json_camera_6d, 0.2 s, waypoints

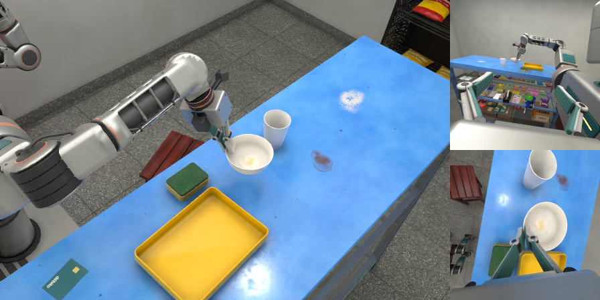R 8 -10 1116, 34 57 75, 89 7 -45, 3. L -615 -410 1249, 77 54 -33, -63 62 -46, 144. Camera 933, 5 -66 -75
{"right": {"position": [0.008, -0.010, 1.116], "rotation": [0.306, -0.821, 0.482, 0.891, 0.069, -0.450], "gripper": 0.003}, "left": {"position": [-0.615, -0.410, 1.249], "rotation": [0.043, -0.567, -0.823, -0.631, 0.623, -0.462], "gripper": 0.144}}

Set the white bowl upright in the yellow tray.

{"right": {"position": [-0.003, 0.013, 1.091], "rotation": [0.380, -0.799, 0.466, 0.860, 0.119, -0.496], "gripper": 0.000}, "left": {"position": [-0.615, -0.410, 1.249], "rotation": [0.043, -0.566, -0.823, -0.631, 0.623, -0.462], "gripper": 0.144}}
